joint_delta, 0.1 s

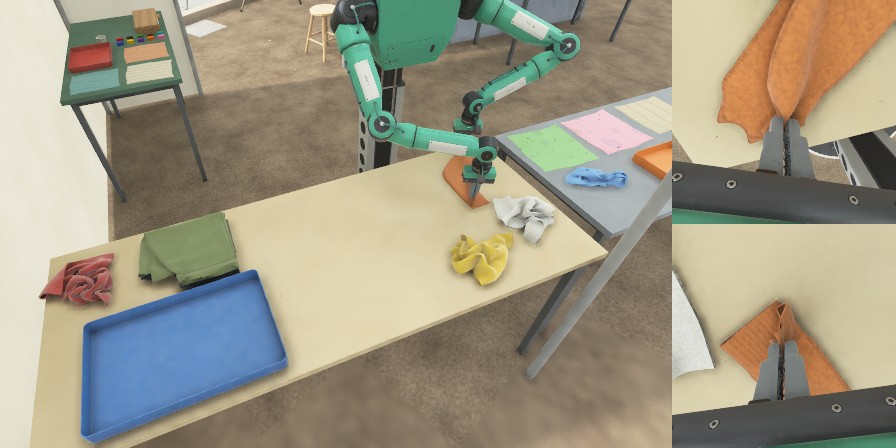R joints 45 0 -69 65 -139 86 -96, 566 78 820, 0 0 -100, -43 -90 0, 3. L joints 62 48 -125 127 37 -64 73, 278 216 821, -1 0 -100, -43 -90 1, 3. Torso joints 788. Base. Camera 1498 -800 1870, -66 23 -72, 34 94 -2

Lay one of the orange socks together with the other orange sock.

R501476493448497470489497 L490506497473493525484498 B500500500
